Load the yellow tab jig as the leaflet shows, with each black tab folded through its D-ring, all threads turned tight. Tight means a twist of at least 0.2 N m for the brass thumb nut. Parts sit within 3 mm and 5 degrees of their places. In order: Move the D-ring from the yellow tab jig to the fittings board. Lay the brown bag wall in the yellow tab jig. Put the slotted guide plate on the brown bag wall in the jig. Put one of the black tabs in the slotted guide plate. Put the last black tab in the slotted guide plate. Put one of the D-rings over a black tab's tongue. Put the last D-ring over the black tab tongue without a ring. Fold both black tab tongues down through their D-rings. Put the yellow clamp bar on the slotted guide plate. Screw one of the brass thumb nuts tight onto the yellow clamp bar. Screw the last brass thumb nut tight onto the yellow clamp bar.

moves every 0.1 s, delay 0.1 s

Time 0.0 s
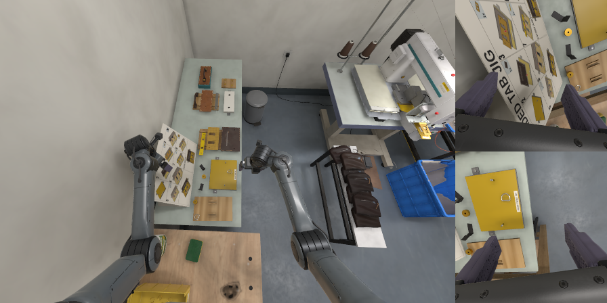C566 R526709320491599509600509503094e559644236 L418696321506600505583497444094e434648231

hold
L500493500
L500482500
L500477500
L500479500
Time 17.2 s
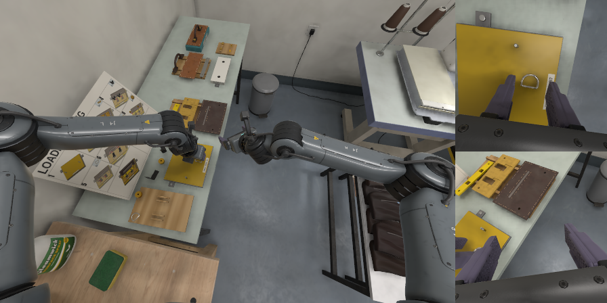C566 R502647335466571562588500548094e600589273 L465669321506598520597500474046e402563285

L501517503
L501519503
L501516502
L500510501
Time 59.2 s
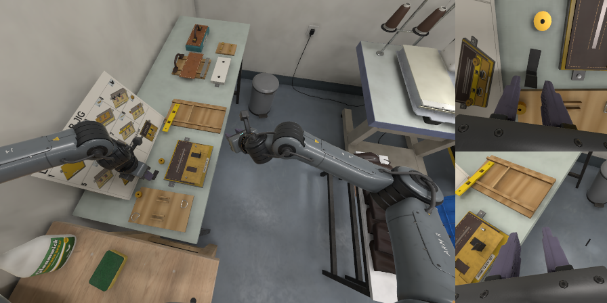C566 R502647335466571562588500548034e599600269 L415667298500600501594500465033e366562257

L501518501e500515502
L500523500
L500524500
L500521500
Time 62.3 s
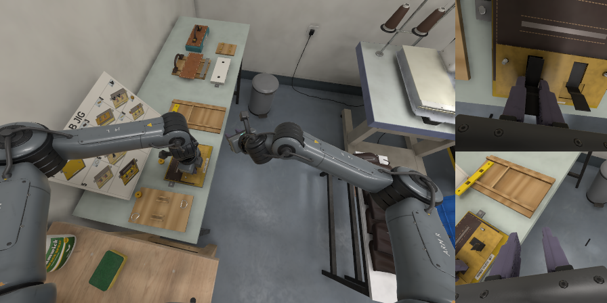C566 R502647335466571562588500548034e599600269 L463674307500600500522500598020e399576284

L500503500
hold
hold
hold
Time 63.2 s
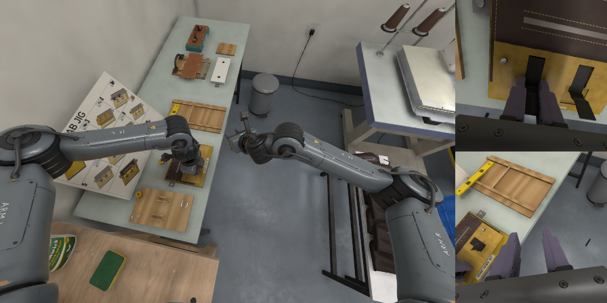C566 R502647335466571562588500548034e599600269 L464676307501600500519500598020e400578284

L500502500
hold
hold
L500500500500500500510
L500500500500500500507
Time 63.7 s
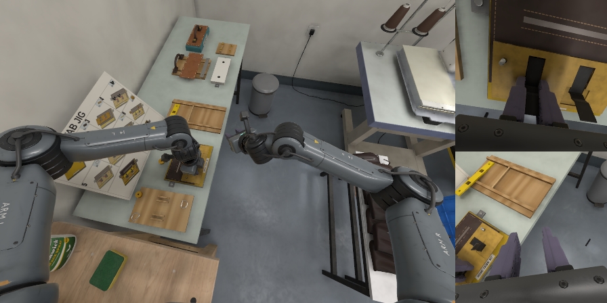C566 R502647335466571562588500548034e599600269 L464677307501600500519500598020e400579284

hold
hold
hold
hold
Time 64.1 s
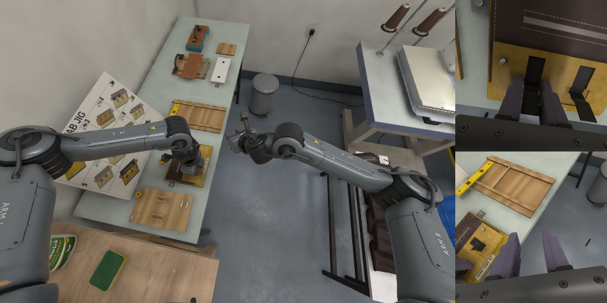C566 R502647335466571562588500548034e599600269 L464677307501600500519500598027e400579284

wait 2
R495495489499495499500 L500488500
R488490476498490498503 L499475500e496482501
R479492464498485498500 L499467501e499471503
R470497454498481498506e498499502 L498463502501502500500e498464501
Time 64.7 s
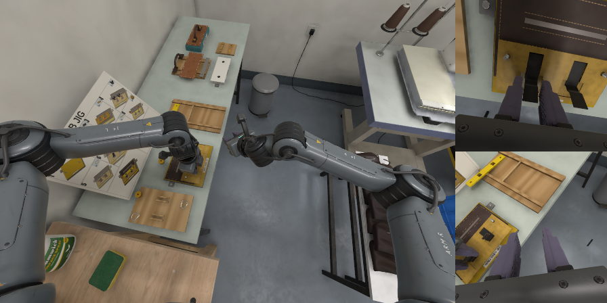C566 R498644328461572557582499557034e599598270 L463669307501600500519500598027e399574284

R466501450498480499500e491503503 L493458509506510500500e490463495
R465505450498481499509 L486455518511520500500e482468489
R465508450499481500500 L477460528516529502500e474474483
R465509452499481500500 L470468536521535505500e468481478
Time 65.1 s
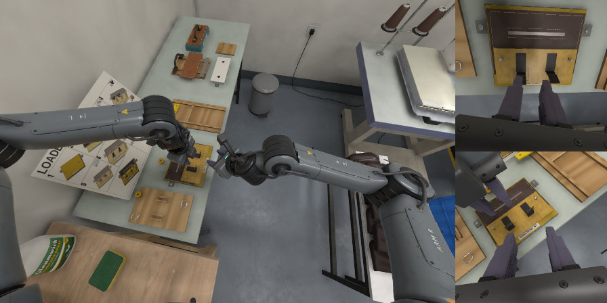C566 R483645306448574542562500579043e596600271 L459650313502599512540488591027e395559282

R465514453499481501500 L467478540522537508500e467490476
R464516455500482502500 L466484541523536511500e467496474
R465521457501483502500 L467489541523535514500e469502474
R465525460501483502503 L467492541524534516500e470507473
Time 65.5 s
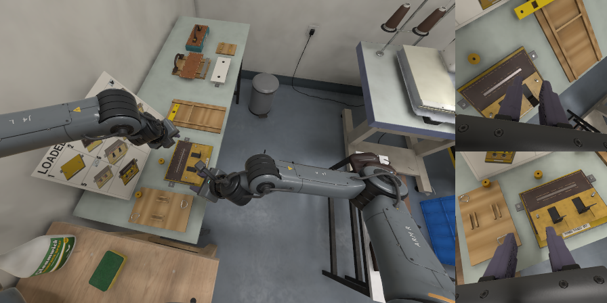C566 R468651285437573525537500593043e588606271 L444641331504590544583473548027e381554271

R468530468501485502500 L467494540524532519500e473508473
R473532477501488503500 L470495535523528520500
R482528487500492502500 L479497526518521517500
R491520495 L487499516512514512500
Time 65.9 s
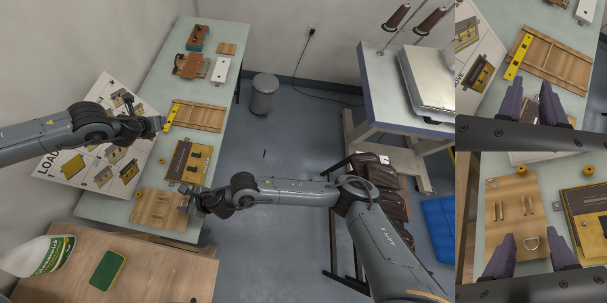C566 R454664272431571512517500599046e580615269 L431638347507572569600491499027e369557260

R497510500 L494500508507507506500
R499504500500500500500
hold
hold
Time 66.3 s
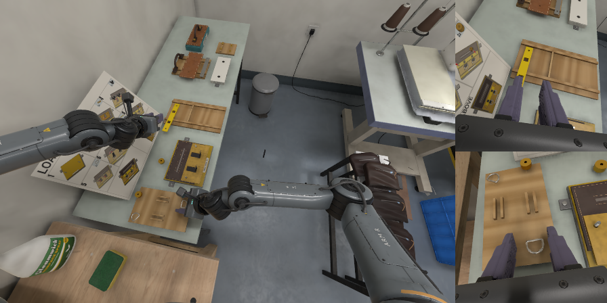C566 R452669272430571511515500599046e578618267 L429638350508567574599500490027e367559257

R498508501500499500500
R495517502500498500500
R494519502
R495515501
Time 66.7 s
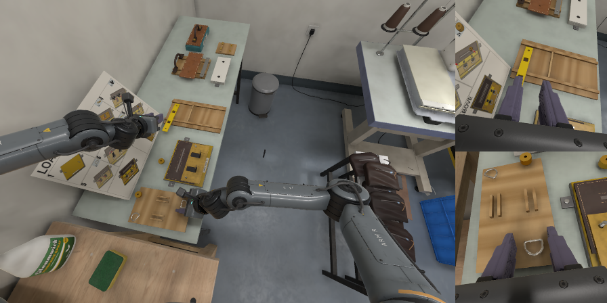C566 R451673272430571510514500599046e576619267 L429638350508567574599500490027e367559257

R497509500
hold
hold
R501500501500500500460
R501500501500500500460
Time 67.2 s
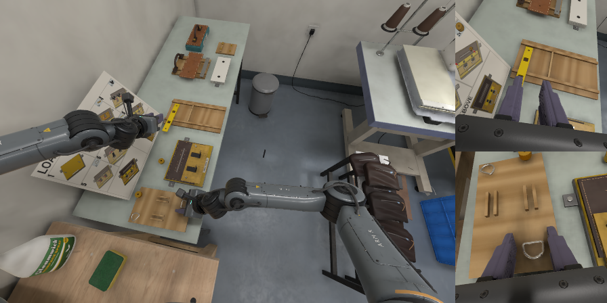C566 R450677272430571510514500599046e575620266 L429638350508567574599500490027e367559257

R500500500500500500460
hold
hold
R500500500500500500466
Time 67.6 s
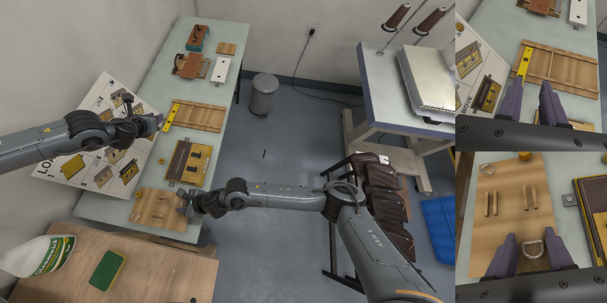C566 R450677272430571510514500599034e575620266 L429638350508567574599500490027e367559257

hold
hold
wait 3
R501488501
R501476504
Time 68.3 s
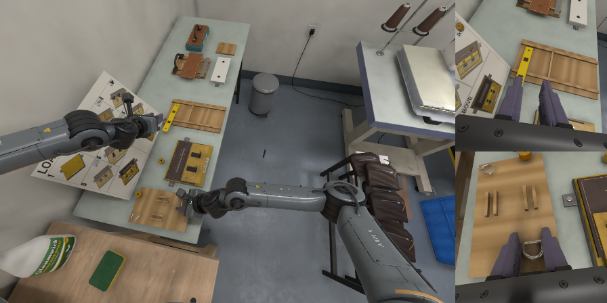C566 R450676272430571509514500599032e575620266 L429638350508567574599500490027e367559257

R504467515500501500500
R507463528
R511468538500501500500
R513475545
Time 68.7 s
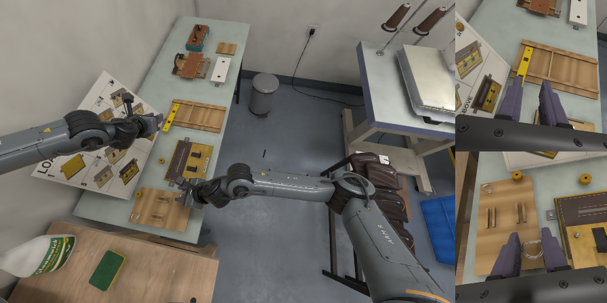C566 R452661281430571511515500599032e577614271 L429638350508567574599500490027e367559257

R515483549500501500500
R515489551
R515494552500501500500
R515499551500502500500
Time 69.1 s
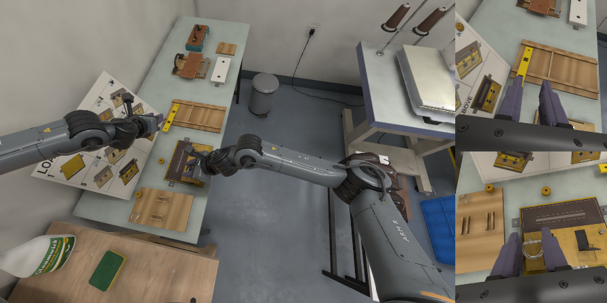C566 R459654303430571511516500599032e580605275 L429638350508567574599500490027e366559257

R514506547
R511512540501501500500
R507515526501501500500
R504516511500501500500
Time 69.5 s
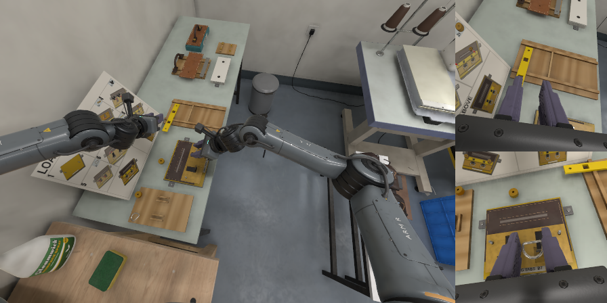C566 R464658323430571513518500598032e578601278 L429638350508567574599500490027e367559257

R502511503
hold
hold
hold
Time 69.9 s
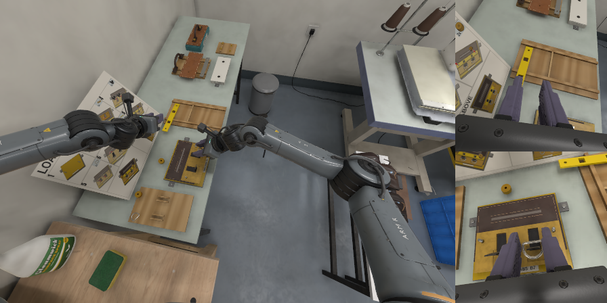C566 R465661324430571513519500598032e577602277 L429638350508567574599500490027e367559257

R499504500
R499509500500499500500
R498513499
R498515499
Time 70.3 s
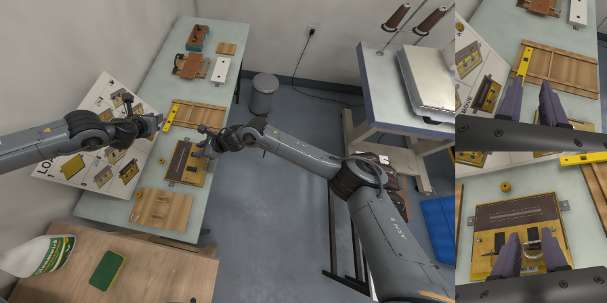C566 R465664324430571513518500598032e577603277 L429638350508567574599500490027e367559257

R499516500
R500516500
R501514501
R500512500500500500510
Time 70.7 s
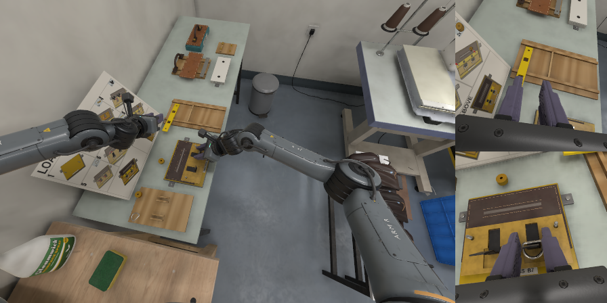C566 R465671324430571513518500598032e575606276 L429638350508567574599500490027e367559257

R500507500500500500508
R500502500
hold
hold
hold
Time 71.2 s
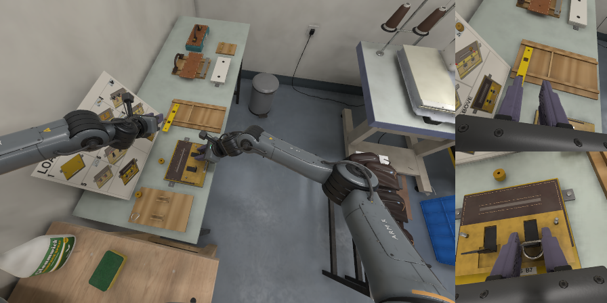C566 R465674324430571513518500598032e574607276 L429638350508567574599500490027e367559257

hold
R500500500
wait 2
R504488499 L501489497
R508476498 L502476493501501500500
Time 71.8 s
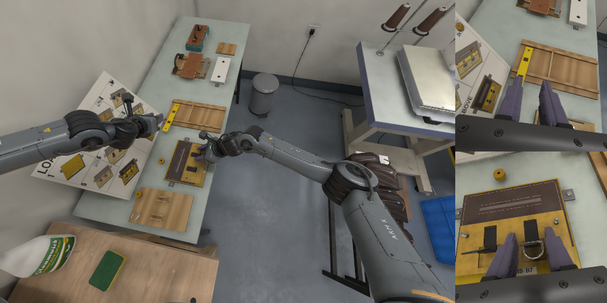C566 R465674324430571513518500598040e574607276 L429638350508567574599500490027e367559257

R511468499 L507464492503502499500
R512463498 L512455492505503498500e493489487
R512456498 L518451494507505498500e496487491
R511453498 L523451497509506499500e499487495
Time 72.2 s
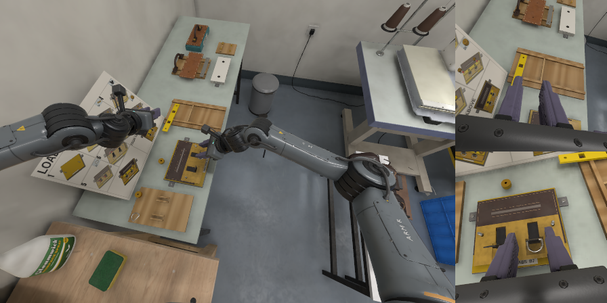C566 R469660323430571513518500598040e581601277 L431623346511563577599499487027e364555252

R508461499 L527452501510505498500
R505474500 L530455503511506497500
R502487500 L530459504511506498500
L528464505510505498500
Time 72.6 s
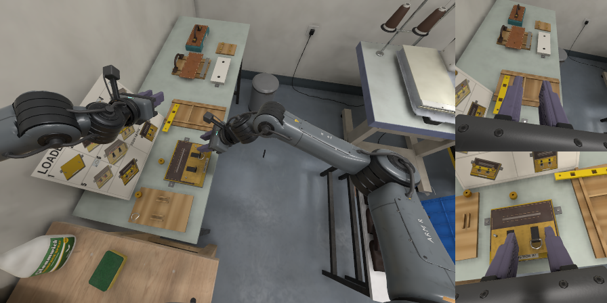C566 R473644323430571513518500598040e586594278 L443602346520550584598499478027e364551251

L522474505509505498500
L514484503507504499500e502497502
L507492501
hold
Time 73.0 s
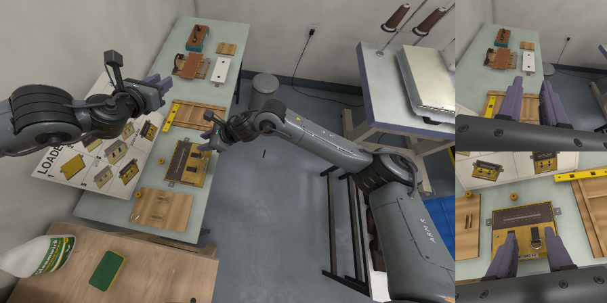C566 R473643323430571513518500598040e586593278 L453590348527538588596500471027e366549253

hold
hold
B500499503
B499497512
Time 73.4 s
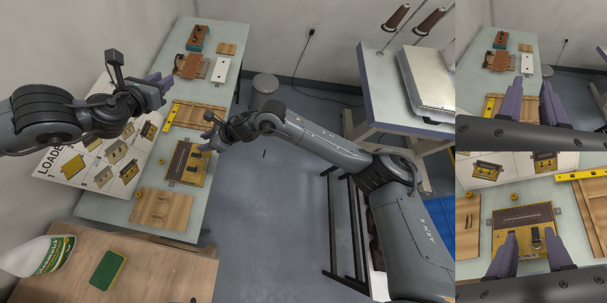C566 R473643323430571513518500598040e586593278 L453589348527538588596500471027e366548253

B497495526
B496492539
B495489550
B494487559
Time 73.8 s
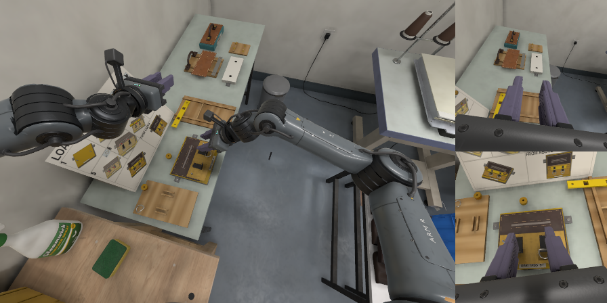C566 R473643323430571513518500598040e587593277 L453589348527538588596500471027e366548256

L501500500 B494485566
B494484571
B493484573
R500500500 B493484573
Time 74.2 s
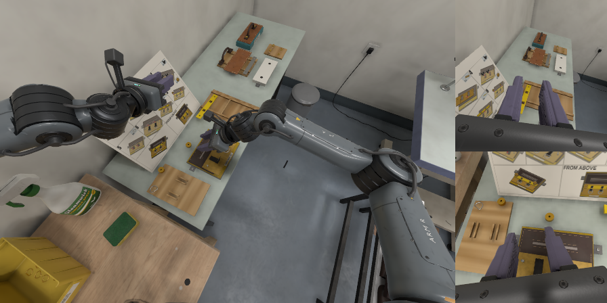C566 R473643323430571513518500598040e588593276 L453589348527538588596500471027e367548257

B494484570
B494485564
B495488556
B496490547
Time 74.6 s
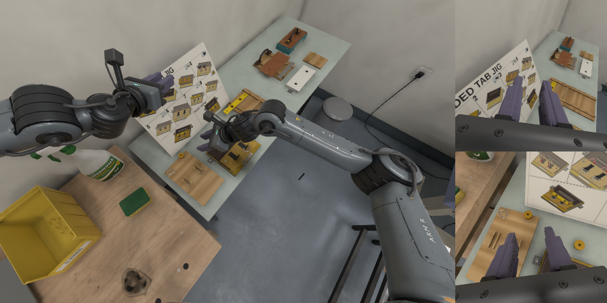C566 R473643323430571513518500598040e587594277 L453589348527538588596500471027e366548256

B496493536
B497496523
B499498509
hold
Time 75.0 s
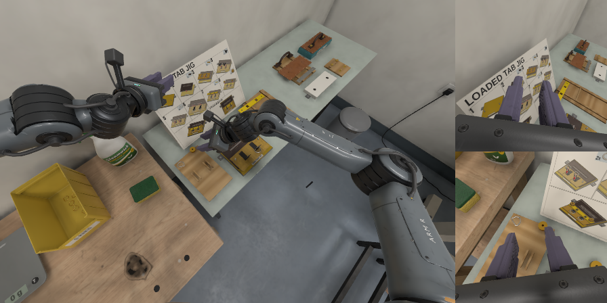C566 R473643323430571513518500598040e586593278 L453589348527538588596500471027e366548254

hold
hold
hold
hold
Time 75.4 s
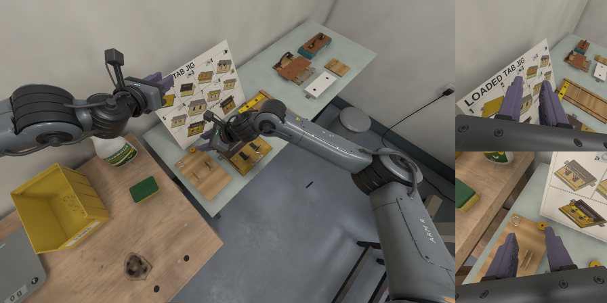C566 R473643323430571513518500598040e586593278 L453589348527538588596500471027e366548253

hold
R509492500500503499500 L498510492492498499500
R521484500499506498500 L496523482484495499506
R538484501498511497500 L495537475479492499500
